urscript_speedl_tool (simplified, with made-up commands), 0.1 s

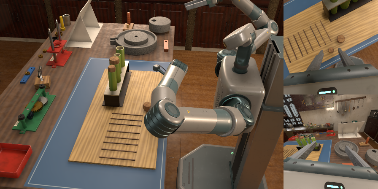R 273 639 1686, -95 31 0, 8 25 97, 128. L 59 891 1054, -34 93 17, 45 0 89, 64. Base. Camera 996, 0 61 79, 100 0 0

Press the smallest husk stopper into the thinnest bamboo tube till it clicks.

right: speedl(in_tool([0.000, 0.000, 0.000, 0.00, 0.00, 0.00]), a=5)
right: rq_move(0)
left: speedl(in_tool([0.000, 0.000, 0.000, 0.00, 0.00, 0.00]), a=5)
left: rq_move(127)
set_base([0.000, 0.000, 0.00])
